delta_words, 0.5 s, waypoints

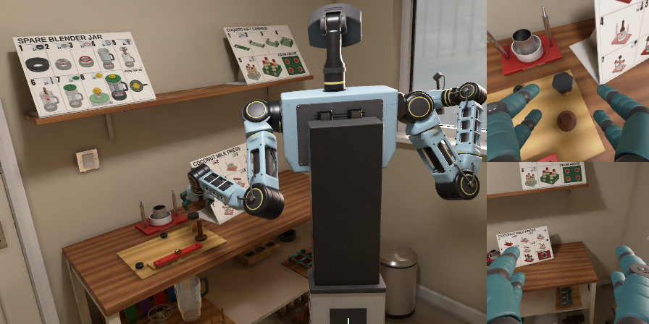R 598 247 1410, -56 20 81, 83 9 55, 112, tips 19 -66 131, 19 66 131, -19 66 131, -19 -66 131. L -229 564 1382, -22 71 67, 95 0 31, 69, tips 19 43 131, 19 -42 131, -19 -42 131, -19 42 131. Base. Camera 1588, -2 29 96, 100 8 0

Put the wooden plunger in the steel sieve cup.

R right 0 L down 45 tipaway 0 close 27t500486500i500515500m500515500r500485500 B500500500
